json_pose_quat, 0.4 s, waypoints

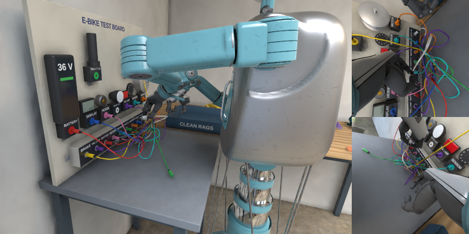R 382 -192 129, -22 9 -97, 78 61 -12, 12, tips 17 28 106, 17 66 108, 6 44 74. L 469 -1 160, 34 38 -86, -74 67 0, 2, tips 19 -34 106, 19 -57 108, 7 -45 63. Base. Camera 119 744 429, 27 -92 -30, -96 -29 4
{"right": {"position": [0.382, -0.192, 0.129], "rotation": [0.122, -0.440, -0.890, 0.008], "gripper": 0.012, "thumb": [0.017, 0.028, 0.106], "index": [0.017, 0.066, 0.108], "middle": [0.006, 0.044, 0.074]}, "left": {"position": [0.469, -0.001, 0.160], "rotation": [0.242, -0.391, 0.882, 0.106], "gripper": 0.002, "thumb": [0.019, -0.034, 0.106], "index": [0.019, -0.057, 0.108], "middle": [0.007, -0.045, 0.063]}, "base": [0.000, 0.000, 0.000]}

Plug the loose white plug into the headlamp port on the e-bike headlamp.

{"right": {"gripper": 0.013}, "left": {"position": [0.495, 0.000, 0.171], "rotation": [0.276, -0.254, 0.924, 0.072], "gripper": 0.001, "thumb": [0.019, -0.046, 0.100], "index": [0.021, -0.043, 0.099]}}
